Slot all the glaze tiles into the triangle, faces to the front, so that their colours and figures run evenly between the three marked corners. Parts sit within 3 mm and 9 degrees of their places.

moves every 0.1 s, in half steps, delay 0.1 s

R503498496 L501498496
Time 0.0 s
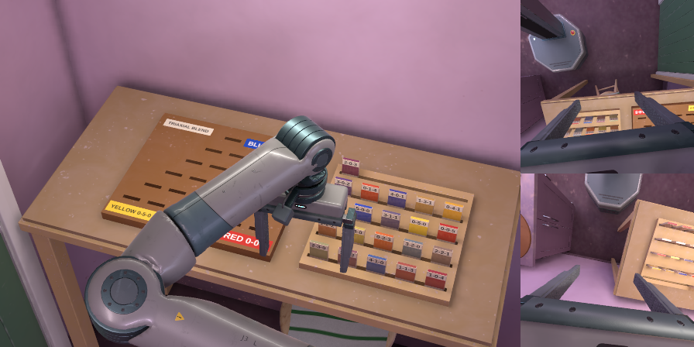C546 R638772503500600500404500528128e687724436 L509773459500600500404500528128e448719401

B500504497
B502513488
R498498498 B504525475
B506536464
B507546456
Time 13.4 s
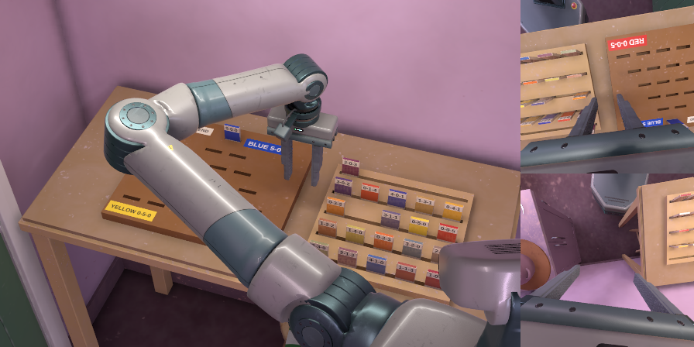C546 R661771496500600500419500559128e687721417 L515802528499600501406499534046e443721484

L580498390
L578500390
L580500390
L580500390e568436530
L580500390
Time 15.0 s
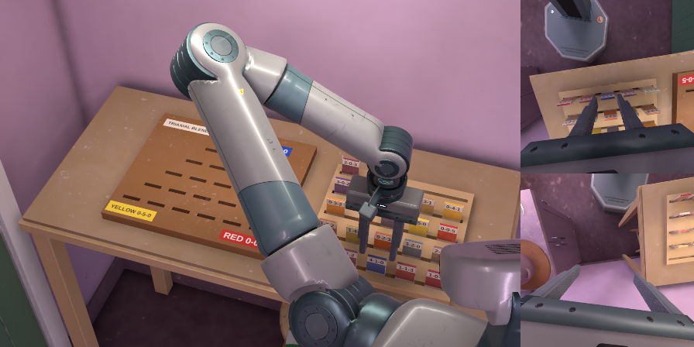C546 R661771496500600500419500559128e686721417 L546805486500600500406500534046e473695495

L500500498
hold
L500500498
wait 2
L500520498
L500540498
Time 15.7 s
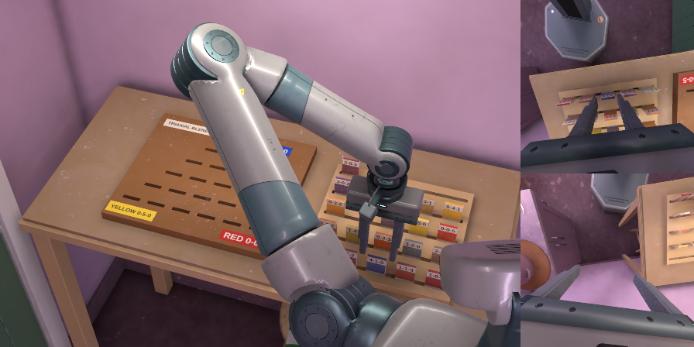C546 R661771496500600500419500559128e686721417 L546806486500600500406500534046e473696495

L498554498
L498550498e518532527
L498534498
hold
hold
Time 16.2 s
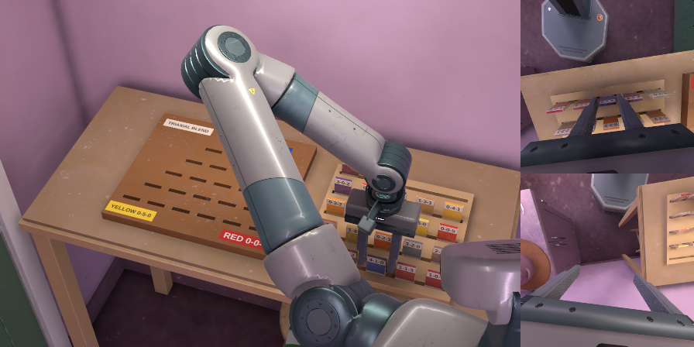C546 R661771496500600500419500559128e686721417 L546816487500600500406500534046e477701500

L501498496500500500483
hold
hold
hold
L500494498
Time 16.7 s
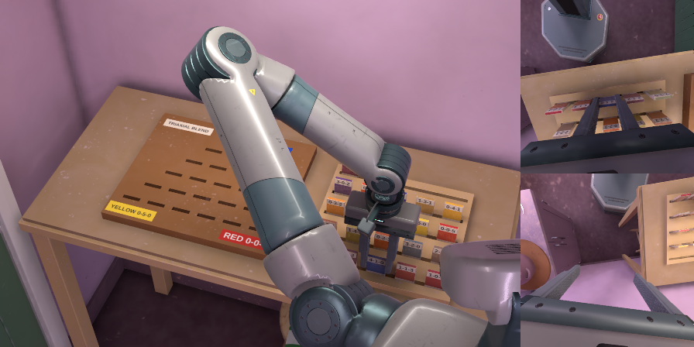C546 R661771496500600500419500559128e686721417 L546816486500600500406500534037e477701500

L500476498502500500491
L500450498
L495420503
L486404510500500500500
L465414533
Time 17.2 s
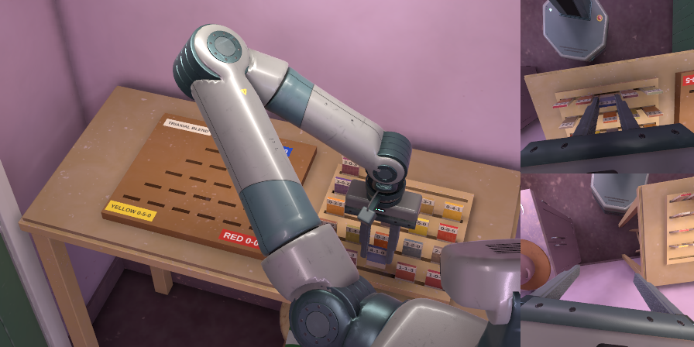C546 R661771496500600500419500559128e687721417 L544802488500600500406500534037e471696494

L441436558e399538455
L422464580e394572463
L413484589
L408494592
L408498594
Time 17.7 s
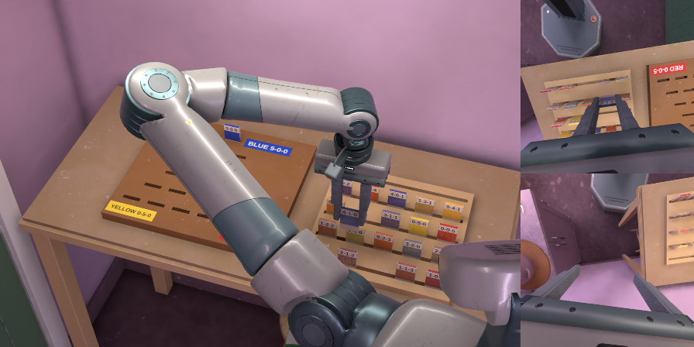C546 R661771496500600500419500559128e686721417 L527796506501600499406501534037e448711485

L406498594
L406500596e452598483
L404500595e465596489
L404500595e479560491
L404500593e486508486
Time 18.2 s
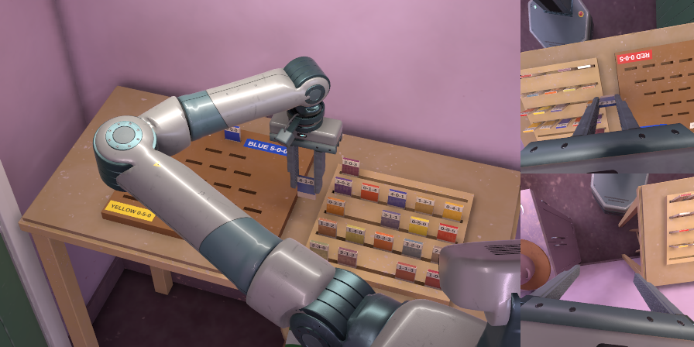C546 R661771496500600500419500559128e687721417 L509796526501600499406502534037e437733480

L402498593e493484489
L402496593
L402498595
L400500595
L402500595
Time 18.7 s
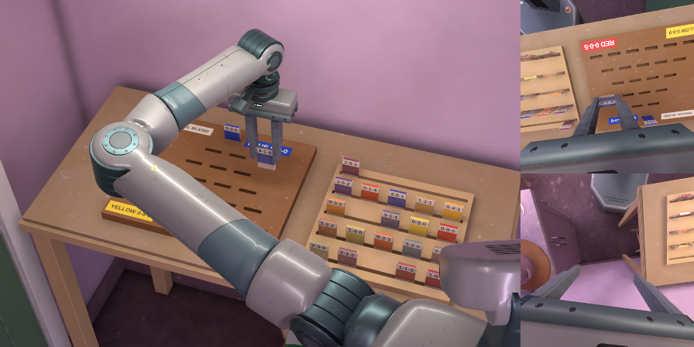C546 R661771496500600500419500559128e687721417 L487796549501600499406502534037e436732480

L402498593
L404500593
L408508592
L415522587e558454547
L434544565e550478544
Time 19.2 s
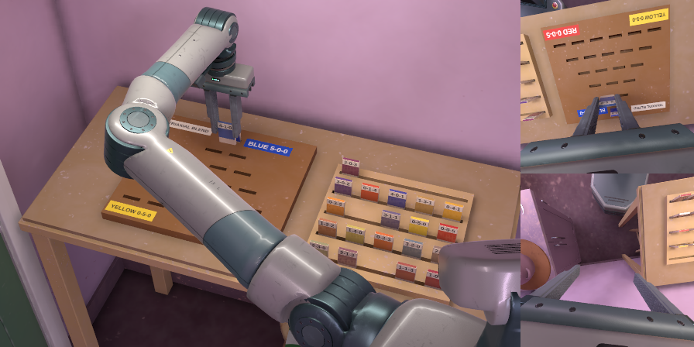C546 R661771496500600500419500559128e687721417 L468798567501600499406502534037e444724486

L458562542e537500536
L479560519e521514523
L491546507e512512514
L498524500
hold
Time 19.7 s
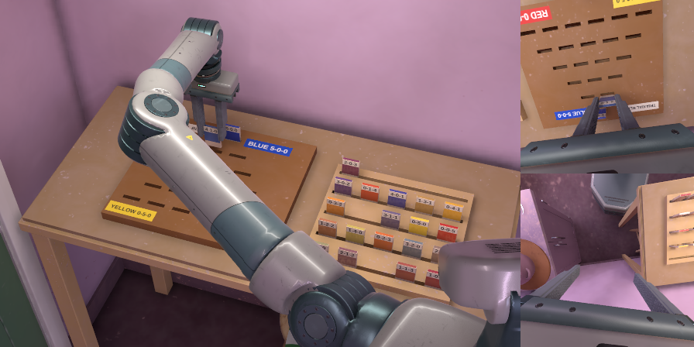C546 R661771496500600500419500559128e687721417 L463809574500600500406500534037e448725490

hold
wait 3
L499496494
L499494494
hold
hold
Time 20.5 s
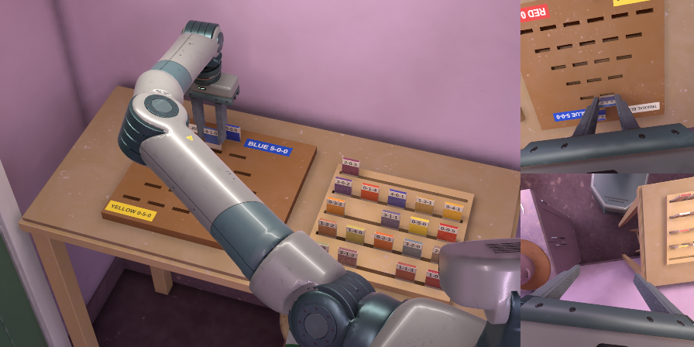C546 R661771496500600500419500559128e687721417 L463809573500600500406500534037e448725490

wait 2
L499502494
L499506494
L499510494
L501510494
L501510494
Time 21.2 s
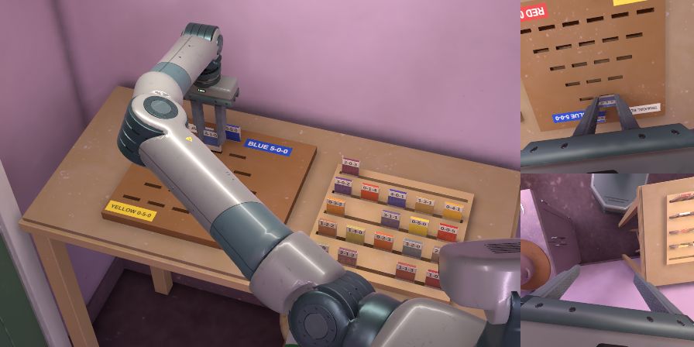C546 R661771496500600500419500559128e687721417 L463811573500600500406500534037e448726490

L501510496
L501510496
L501510496
L501510496
L499510496
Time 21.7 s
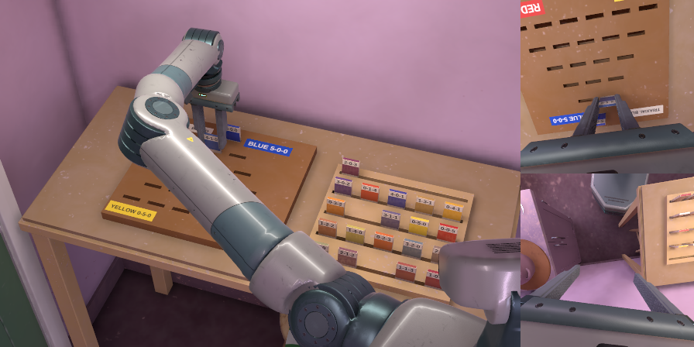C546 R661771496500600500419500559128e687721417 L463815573500600500406500534037e448727491

hold
hold
hold
L501500496500500500510
L501500496500500500509
hold
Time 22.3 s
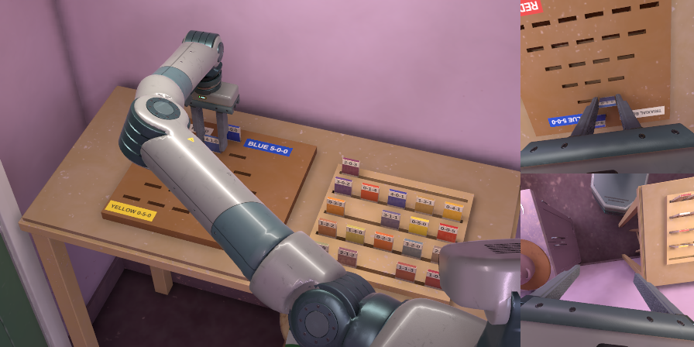C546 R661771496500600500419500559128e687721417 L463816573500600500406500534046e448728491

hold
L501486494
L501466494
L505446493
L514432490
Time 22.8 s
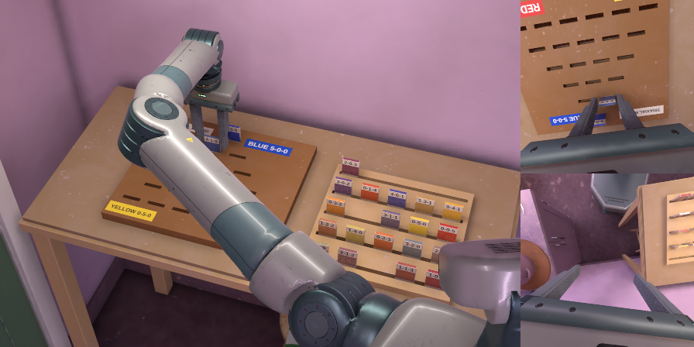C546 R661771496500600500419500559128e687721417 L463812573500600500406500534046e447726490

L535434481
L568450465
L596468451
L611484443
L617492442
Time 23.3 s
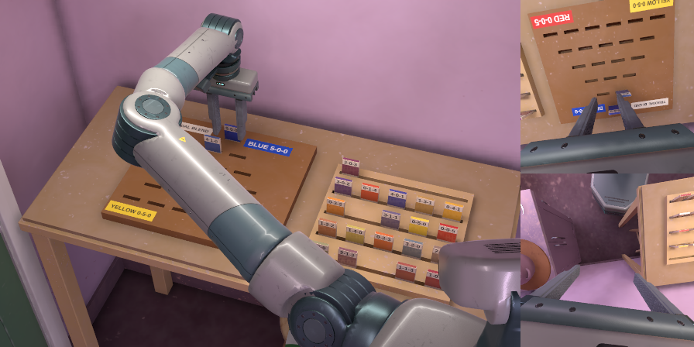C546 R661771496500600500419500559128e687721417 L478802566499600500406499534046e446722487

L619496442
L619496442
L621498443
L621498443
L622498441
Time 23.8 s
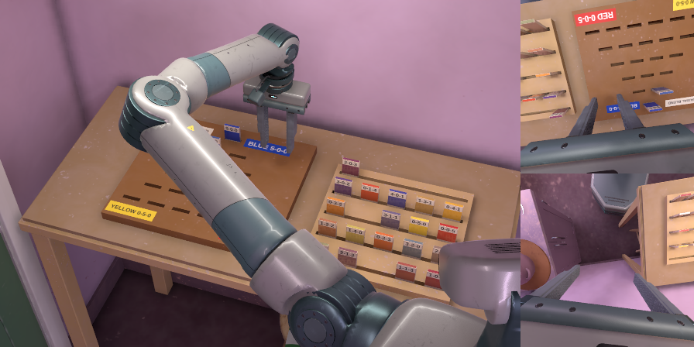C546 R661771496500600500419500559128e687721417 L505802554499600500406499534046e452714490

L622498441
L621498443
L621498443
L623498443
L623498443
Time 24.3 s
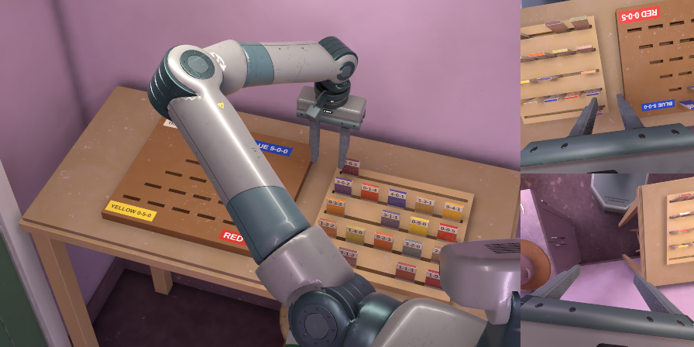C546 R661771496500600500419500559128e687721417 L534802541499600500406499534046e467703496

L623500443
L619500444
L613504447
L595510455
L567518467
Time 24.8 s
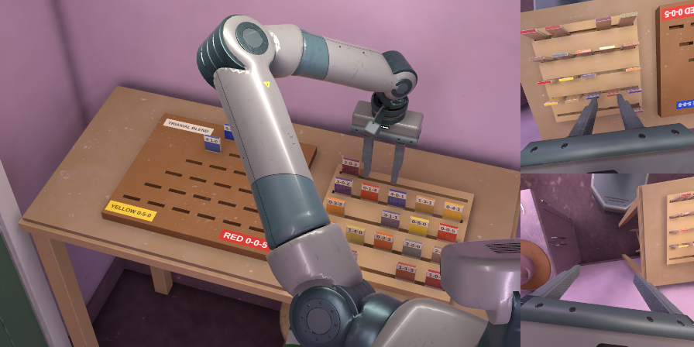C546 R661771496500600500419500559128e687721417 L556803531499600500406499534046e487695501

L539518479
L518512488
L507504495
hold
hold
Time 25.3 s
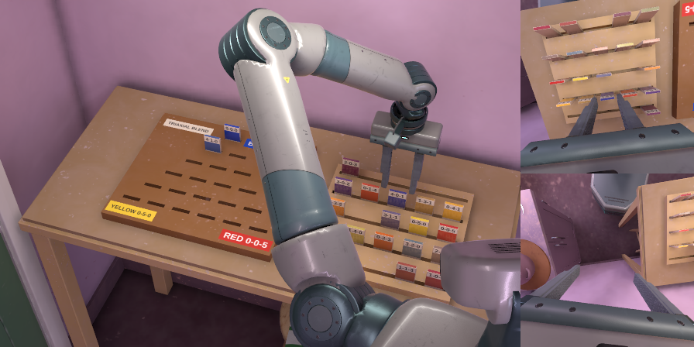C546 R661771496500600500419500559128e687721417 L561806528500600500406500534046e492695502

hold
hold
hold
L500498500
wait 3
L501518496
